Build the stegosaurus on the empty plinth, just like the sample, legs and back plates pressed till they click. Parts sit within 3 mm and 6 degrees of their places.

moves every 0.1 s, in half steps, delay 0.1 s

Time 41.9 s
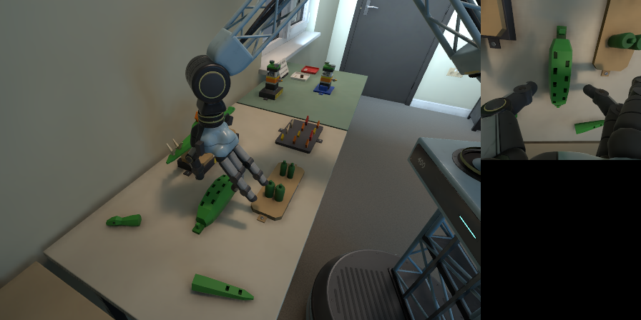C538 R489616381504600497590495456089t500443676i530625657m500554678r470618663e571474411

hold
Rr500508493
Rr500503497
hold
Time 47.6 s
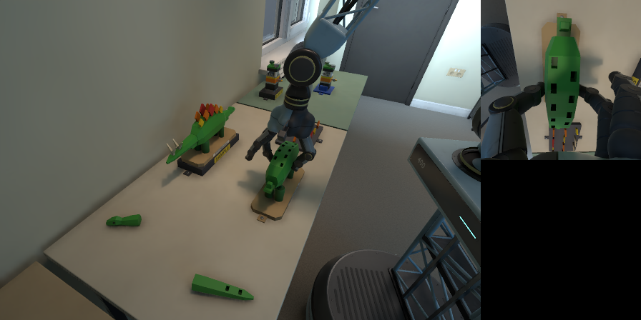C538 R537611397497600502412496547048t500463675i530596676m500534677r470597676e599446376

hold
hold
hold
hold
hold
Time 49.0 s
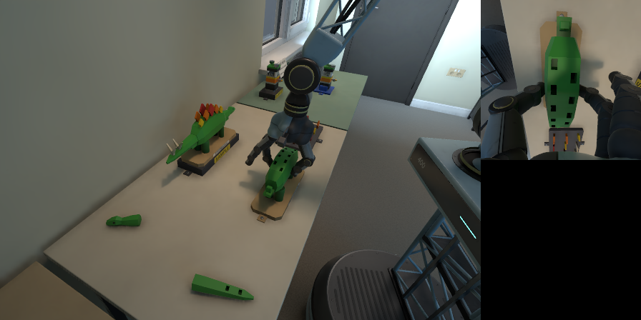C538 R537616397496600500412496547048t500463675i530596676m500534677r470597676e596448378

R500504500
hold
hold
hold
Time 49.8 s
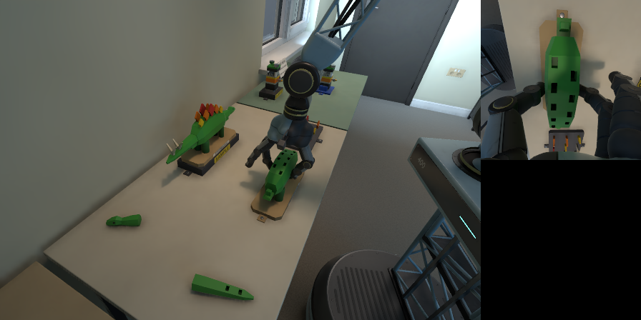C538 R537618397495600500412496547052t500461675i530596676m500536678r470597676e594449378

R500502500t500500499m500500499
Rt500499500m500500499
R500490500t500496500i500502499m500504499r500502499
R500476500t500491501i500515492m500510500r500514492
R500456500t500488501i500517490m500510500r500520487
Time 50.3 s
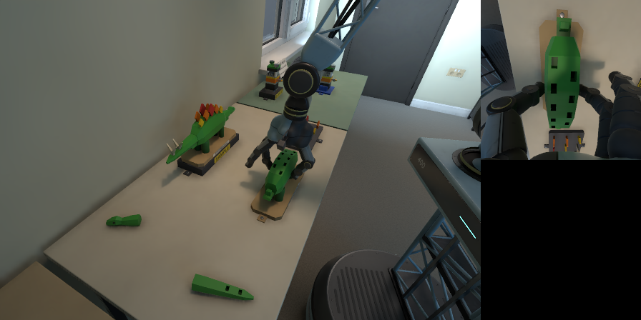C538 R537618397496600500412496547056t500459675i530596676m500538678r470597676e595449378

R499442499t500492501i500516490m500506500r500520486
R497432494500496500500t500498500i500513490r500514490
R494432489500492500500t500501500i500512490r500509493
R486438479500486500500i500509492r500505496
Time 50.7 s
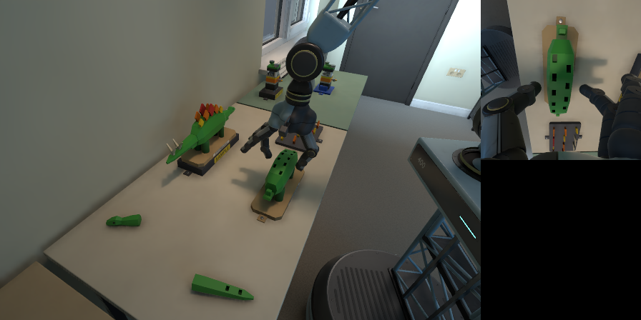C538 R537607397495600500411495546073t500450676i530615665m500546678r470619662e604444375

R477450466499476499500i500506495
R462472443500462497500r500502498
R452496425501450499500
R443520409500440500500
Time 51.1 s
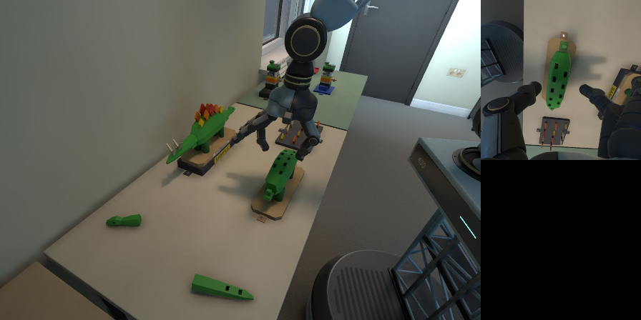C538 R532596390495600500405496530072t500451676i530624657m500546678r470624658e611442372

R440536403500436500500
R438546402500434500500
R437548401499434501500
R438546402499434501500
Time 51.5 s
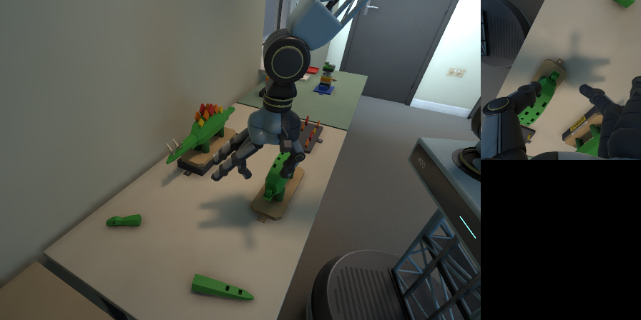C538 R520602370497600499401497485072t500451676i530625657m500546678r470625657e598446370

R438546402499434501500
R438546402499434501500
R438546402499434501500
R440546403499434501500
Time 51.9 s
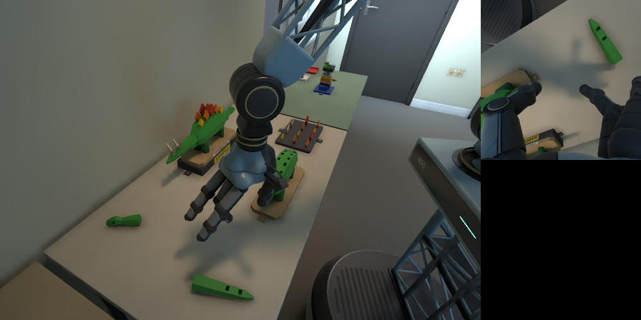C538 R507612350498600497420496441072t500451676i530625657m500546678r470625657e581455368

R441544405499436501500
R447540416497444503500
R456534427497452503500
R465526443500462503500
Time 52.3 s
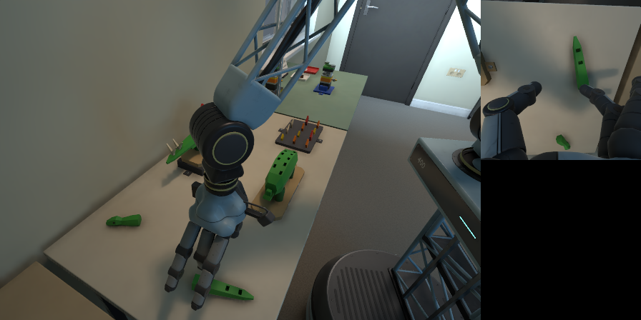C538 R495621330499600496454496411072t500451676i530625657m500546678r470625657e566467365

R471520454500470503500
R482514470499480501500
R488508483499488501500
R495504493
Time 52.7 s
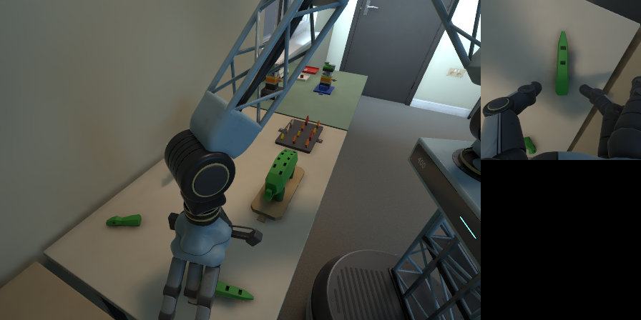C538 R488626320500600495476495403072t500451676i530625657m500546678r470625657e558474363

hold
R500500500500500500500
hold
hold
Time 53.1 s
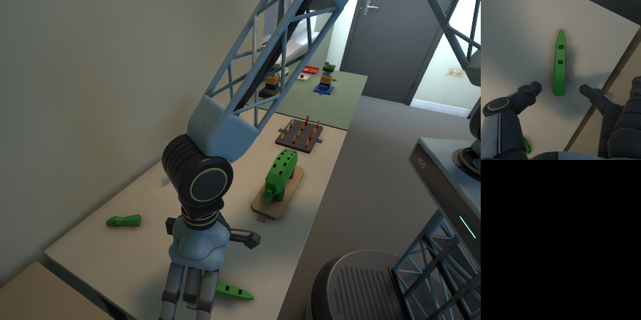C538 R488626319499600495478495403072t500451676i530625657m500546678r470625657e557474362

hold
hold
R500504503t500504500m500497500
R500510503t500505500m500495500
R499514501
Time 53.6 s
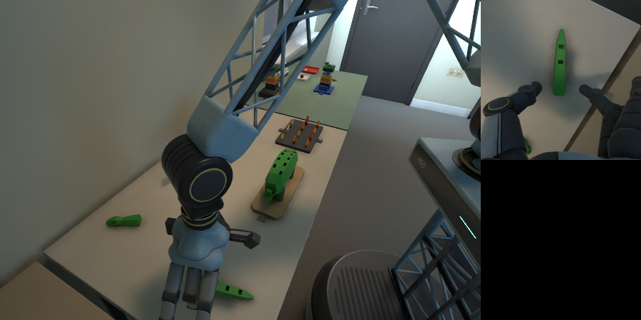C538 R488627319499600495478495402070t500452676i530625657m500545678r470625657e557475362

R500514500t500505500m500495500
R500514500t500505500m500495500
R501514501t500505500
R500514500t500505500m500495500
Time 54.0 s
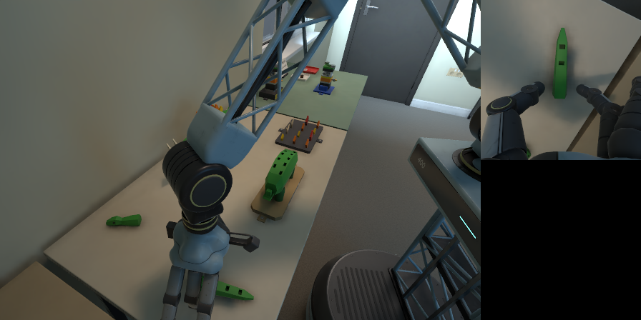C538 R488630319500600495478495402059t500458676i530625657m500540678r470625657e556476362

R500514500499500499500t500505500m500495500
R499514501t500505500
R500514503t500505500m500495500
R501514501t500505500m500496500
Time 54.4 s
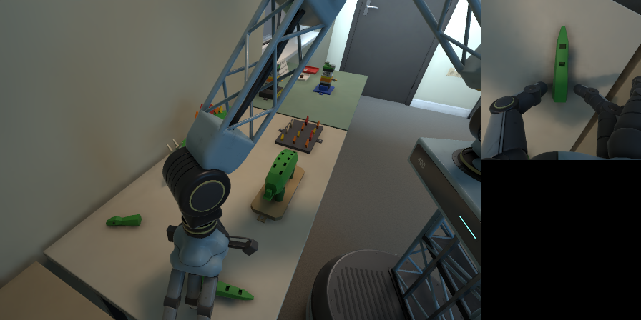C538 R487633319500600495478495403049t500463676i530625657m500535678r470625657e554478362

R500512500t500505500m500496500
Rt500505500m500496500
Rt500504500m500496500
Rt500504500m500496500
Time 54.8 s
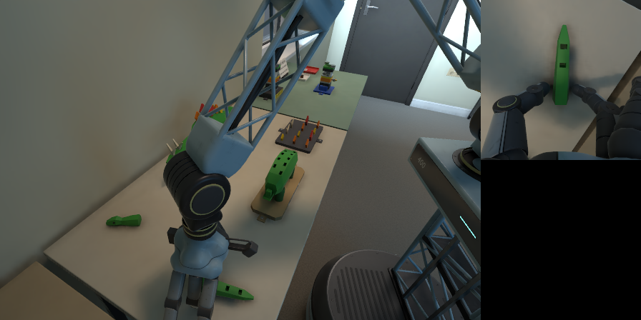C538 R487634320500600495478495403039t500467676i530625657m500530678r470625657e553479362

Rt500504500m500496500
Rt500504500m500496500
Rt500504500m500496500
Rt500504500m500496500
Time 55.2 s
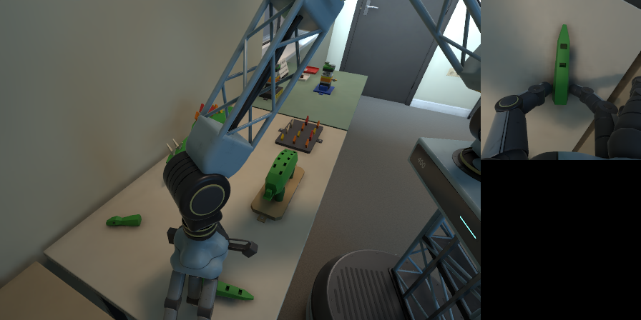C538 R487634320500600495478495403031t500471676i530625657m500525678r470625657e553479362

Rt500504500m500496500
Rt500500501m500499500
Rt500515495i500497503m500477491r500496503
Rt500530487i500493506m500456476r500493506
R501502499t500541478i500493506m500445462r500493506
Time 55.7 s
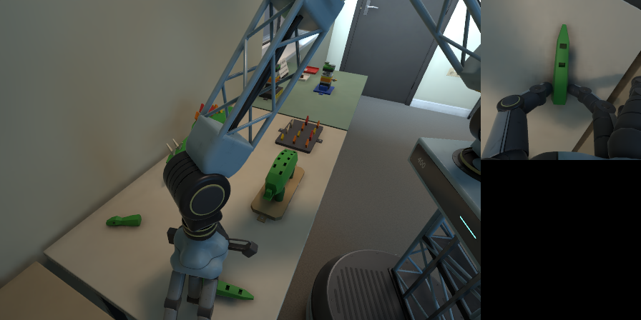C538 R487634320500600495478495403025t500473676i530623658m500521677r470623658e553479362

R503492500i500492506r500492506
R503478503500502500500t500540478i500492506m500445462r500492506
R508464512500512500500t500540479i500492506r500492506
R516458523500524500500t500539479i500492505r500492505
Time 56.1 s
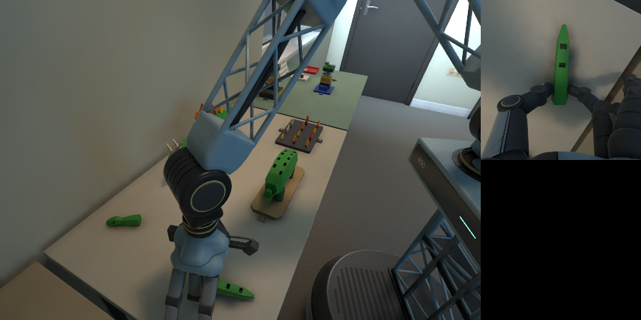C538 R488632320500600495477495403023t500475675i530614666m500521677r470613666e554478362

R526458540500538500500i500492505r500492505
R536460552500552500500i500492505r500492505
R544462565500566500500i500492505r500492505
R550464573500574500500i500492504r500492504
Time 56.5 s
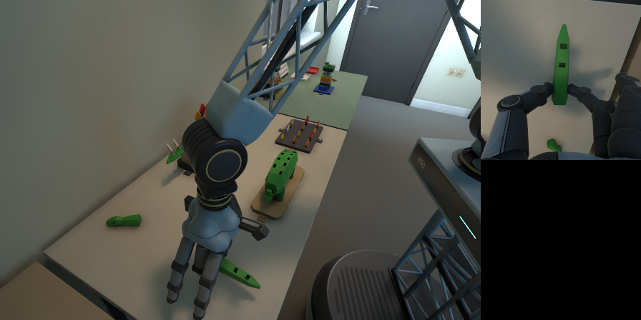C538 R494623329498600495448495415023t500475675i530604672m500521677r470604672e563469363

R555466578500578500500
R554466580501580499500
R554464580501580499500i500496501r500497501
R553464579500580497500
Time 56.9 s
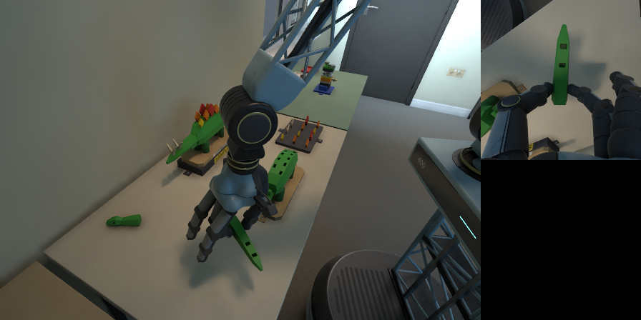C538 R505616345496600497410495457023t500475675i530597675m500521677r470597675e576458363

R554466577500580497500
R554468577501578499500
R548474572501574499500
R544482565501566499500
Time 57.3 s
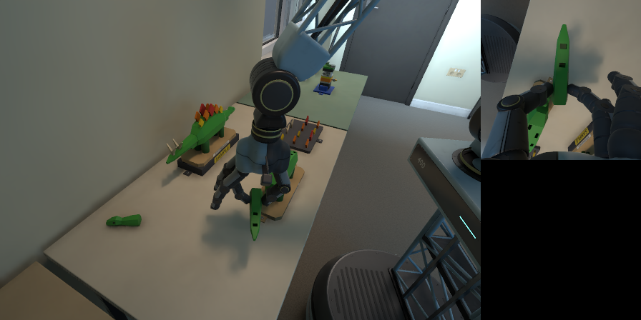C538 R516609361495600499401495513023t500475675i530594676m500521677r470595676e589450363

R535500551501552499500
R526514537501536499500
R514520521501520499500
R505520510
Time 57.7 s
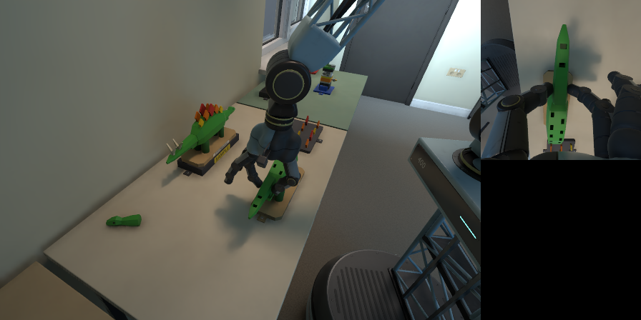C538 R523610371496600501411496546023t500475675i530594676m500521677r470595676e594448363

R501512501
hold
R500500500
hold
hold
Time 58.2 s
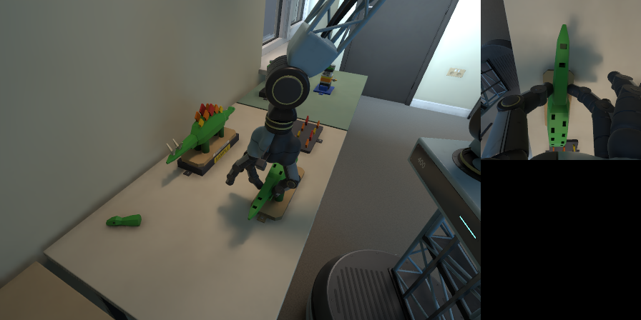C538 R523612372496600501412496547023t500475675i530594676m500521677r470595676e592449363

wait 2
R500502500500500503500
R501506501
R501510501
R501510501
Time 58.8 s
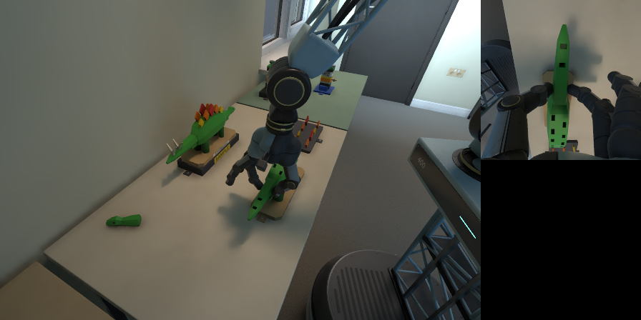C538 R523613372495600501412495547023t500475675i530594676m500521677r470595676e592449363

R500510500
R500508500
hold
hold
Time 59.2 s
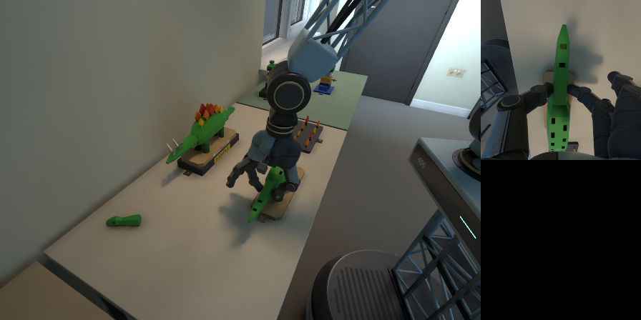C538 R523615372495600501412495547023t500475675i530594676m500521677r470595676e590450363

hold
R500500500
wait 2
R500504500t500521492m500468485
R500508500t500501500m500499500
R500512500t500499500m500500501
